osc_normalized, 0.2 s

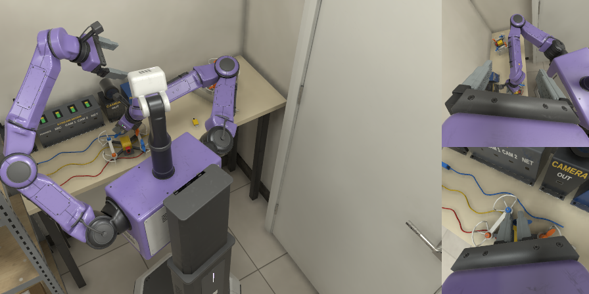R 457 -92 85, 57 26 -78, 41 -91 0, 13. L 306 -62 512, -6 -78 -63, -86 36 -37, 94. Base. Camera -637 470 1318, 46 -48 -75, -71 -71 2

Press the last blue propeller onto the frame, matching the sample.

[0.009, 0.010, -0.004, 0.000, 0.000, 0.000, 1.00, 0.000, 0.000, 0.000, 0.000, 0.000, 0.000, -1.00, 0.000, 0.000, 0.000]
